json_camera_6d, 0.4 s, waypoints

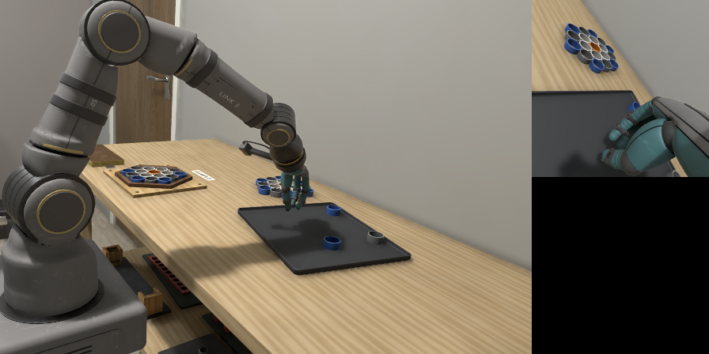R 56 59 947, -10 94 31, 59 -20 78, 12, tips 13 27 104, 18 51 105, 3 51 105. Base. Camera 374, 10 -95 -28
{"arm": {"position": [0.056, 0.059, 0.947], "rotation": [-0.800, -0.263, 0.539, 0.591, -0.197, 0.782], "gripper": 0.012, "thumb": [0.013, 0.027, 0.104], "index": [0.018, 0.051, 0.105], "middle": [0.003, 0.051, 0.105]}, "base": [0.000, 0.000, 0.000]}

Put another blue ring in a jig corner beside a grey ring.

{"arm": {"position": [0.147, 0.104, 0.873], "rotation": [-0.503, -0.290, 0.814, 0.859, -0.062, 0.509], "gripper": 0.012, "thumb": [0.013, 0.027, 0.104], "index": [0.018, 0.051, 0.105], "middle": [0.003, 0.051, 0.105]}, "base": [0.000, 0.000, 0.000]}
